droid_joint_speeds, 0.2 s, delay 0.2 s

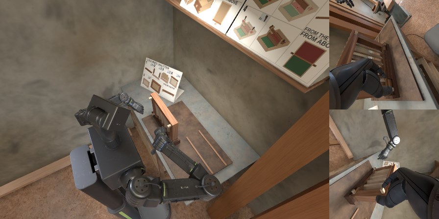R joints 68 25 -84 142 39 -71 14, 311 75 337, 44 10 -89, -8 99 8, 13, tips 13 22 104, 13 58 105, 5 36 62, -8 34 56, -18 33 50. L joints -50 41 42 116 88 -62 -88, 285 440 180, 29 18 -94, -45 89 3, 13, tips 12 -21 105, 13 -58 106, 6 -36 62, -8 -34 56, -18 -32 50. Torso joints 878. Base. Camera 112 -436 1278, 25 57 -78, 88 -46 -5

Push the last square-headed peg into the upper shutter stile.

done
